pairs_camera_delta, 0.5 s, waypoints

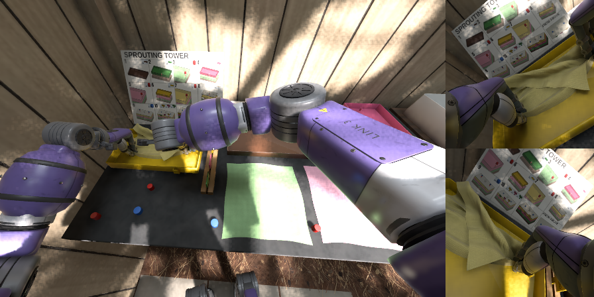R -141 3 583, 0 61 79, 7 -79 61, 0, tips 15 36 126, 21 51 126, 3 50 126, -13 47 122. L -349 10 578, 0 62 78, -7 78 -62, 0, tips 15 -36 125, 21 -50 126, 4 -48 126, -13 -47 122. Base. Camera 483, 0 -63 -78

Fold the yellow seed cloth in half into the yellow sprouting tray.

R: position x=+0 y=-1 z=-3 rotation rx=-0.9 ry=-0.2 rz=+0.0 thumb thumb_x=+1 thumb_y=+16 thumb_z=-5 index index_x=-1 index_y=-9 index_z=-3 middle middle_x=+1 middle_y=-6 middle_z=-3 ring ring_x=+0 ring_y=+0 ring_z=+0 | L: position x=-1 y=-3 z=-4 rotation rx=+0.2 ry=+0.2 rz=+0.0 grip=+1 thumb thumb_x=+1 thumb_y=-15 thumb_z=-5 index index_x=-1 index_y=+6 index_z=-2 middle middle_x=+0 middle_y=+4 middle_z=-2 ring ring_x=+0 ring_y=+0 ring_z=+0
